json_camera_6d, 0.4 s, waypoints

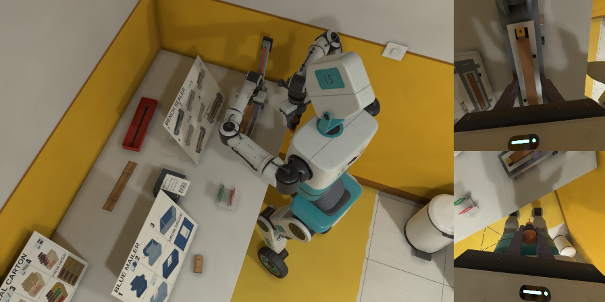R 279 -116 1798, 6 52 85, 81 -52 26, 29. L 107 -188 2092, -4 50 87, 94 31 -13, 57. Base. Camera 1788, 4 -50 -87
{"right": {"position": [0.279, -0.116, 1.798], "rotation": [-0.577, -0.680, 0.453, 0.815, -0.518, 0.261], "gripper": 0.029}, "left": {"position": [0.107, -0.188, 2.092], "rotation": [0.331, -0.814, 0.478, 0.943, 0.305, -0.133], "gripper": 0.057}, "base": [0.000, 0.000, 0.000]}

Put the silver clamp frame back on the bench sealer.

{"right": {"position": [0.280, -0.116, 1.798], "rotation": [-0.574, -0.680, 0.455, 0.816, -0.516, 0.259], "gripper": 0.000}, "left": {"position": [0.107, -0.186, 2.094], "rotation": [0.331, -0.814, 0.478, 0.943, 0.305, -0.133], "gripper": 0.047}, "base": [0.000, 0.000, 0.000]}
